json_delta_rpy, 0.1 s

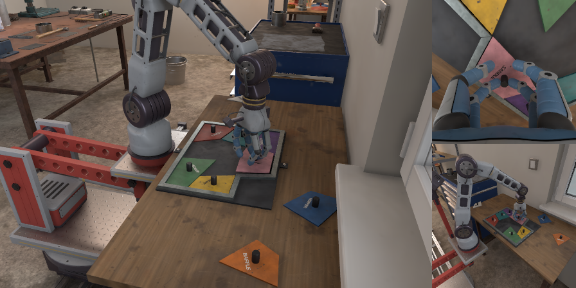R 717 -184 843, -1 0 -100, -75 66 0, 29, tips 18 -23 147, 18 23 147, -18 14 145, -18 -14 145. Base. Camera 838 -994 1352, -23 83 -50, 97 26 0

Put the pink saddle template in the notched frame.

{"arm": {"position": {"x": 0.1, "y": -0.1, "z": -3.3}}}
